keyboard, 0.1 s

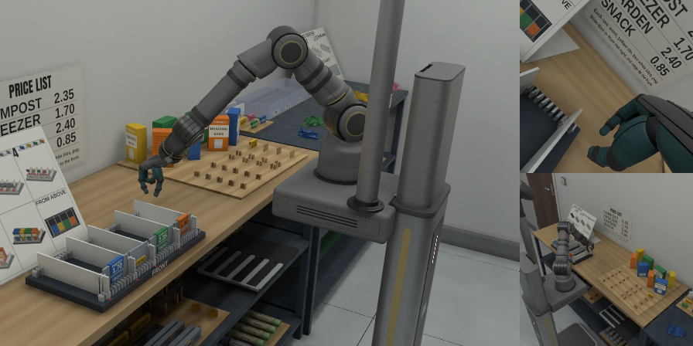R -245 672 1544, 1 100 0, -88 0 48, 9, tips 13 24 104, 13 55 105, 5 37 62. Base. Camera 757, 2 36 93, 100 -6 0

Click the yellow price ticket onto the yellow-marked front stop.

> f1
